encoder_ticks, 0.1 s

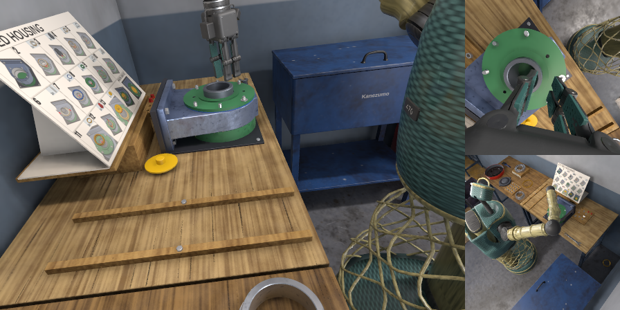R joints 136 46 53 120 -62 -79 15, 601 -192 1037, -5 -4 -100, -71 71 0, 30. Torso joints 564. Base. Camera 481 559 1266, 14 -82 -55, -99 -11 -9
3599,2567,2652,3412,1342,1152,2220,30,564,0,0,2048

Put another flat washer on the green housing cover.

3584,2533,2635,3293,1378,1071,2206,30,564,0,0,2048
